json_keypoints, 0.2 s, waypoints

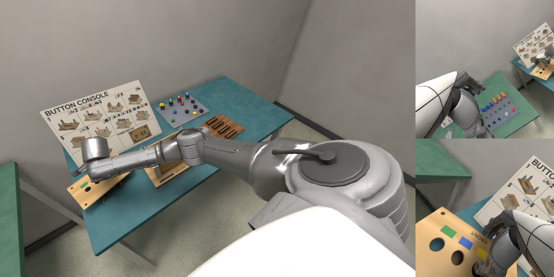R 738 62 856, 0 0 -100, 97 25 0, 52, tips 13 16 134, 25 85 135, 7 85 135, -11 86 131. L 368 531 1379, 0 0 -100, -100 0 0, 104, tips 9 10 133, 25 -112 135, 7 -113 135, -11 -113 131. Base. Head -38 47. Camera 118 -45 1512, 53 -42 -73, -62 -79 0
{"right": {"points": [737.4, 62.4, 976.3, 702.5, 53.1, 856.3, 772.6, 71.5, 856.4], "thumb": [13.0, 16.4, 134.0], "index": [25.4, 84.8, 135.3], "middle": [6.8, 85.4, 135.3], "ring": [-11.1, 85.5, 131.4]}, "left": {"points": [367.7, 531.5, 1499.3, 305.7, 531.2, 1379.4, 429.4, 531.0, 1379.3], "thumb": [8.8, 9.9, 133.1], "index": [24.9, -112.5, 134.8], "middle": [6.5, -112.6, 135.3], "ring": [-11.4, -113.3, 131.3]}, "base": [0.0, 0.0, 0.000], "head": [-0.665, 0.821]}

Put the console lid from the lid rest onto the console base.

{"right": {"points": [719.0, 59.6, 1022.1, 693.4, 46.5, 902.1, 744.8, 72.4, 902.2], "thumb": [17.0, 56.2, 122.8], "index": [23.7, 63.0, 131.1], "middle": [6.4, 73.6, 132.9], "ring": [-11.1, 79.7, 130.6]}, "left": {"points": [367.1, 530.7, 1499.7, 305.2, 530.6, 1379.7, 428.9, 530.4, 1379.7]}, "base": [-0.3, 0.4, 0.000], "head": [-0.662, 0.821]}
